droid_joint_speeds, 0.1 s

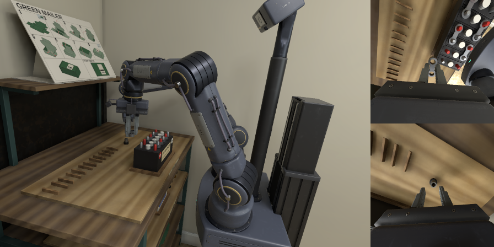R joints -21 45 -18 64 -8 76 -20, 580 -151 73, -1 0 -100, 50 -86 0, 35. L joints -16 27 20 80 -25 86 -35, 454 69 172, 0 0 -100, -96 -27 0, 15. Torso joints 419. Base. Camera 131 786 449, 16 -94 -29, -98 -20 10

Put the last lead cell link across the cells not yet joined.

[0.02, 0.03, 0.00, -0.02, 0.00, -0.01, 0.00, 0.68, -0.05, -0.03, 0.15, 0.31, -0.02, -0.17, -0.37, 0.93, 0.000, 0.000, 0.000, 0.00]
